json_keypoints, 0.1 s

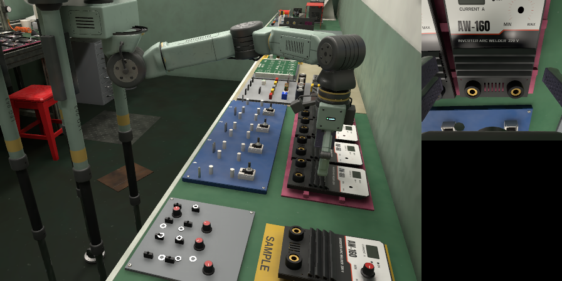R 799 -189 863, 0 0 -100, -4 -100 0, 120. Base. Camera 735 -927 1264, -24 86 -45, 96 26 0
{"arm": {"points": [799.0, -189.0, 982.8, 801.8, -118.9, 862.9, 796.1, -258.8, 862.7]}, "base": [0.0, 0.0, 0.000]}

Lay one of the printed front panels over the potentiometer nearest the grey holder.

{"arm": {"points": [798.1, -187.8, 981.0, 801.4, -117.9, 861.0, 795.7, -257.8, 861.0]}, "base": [-0.2, 0.0, 0.000]}
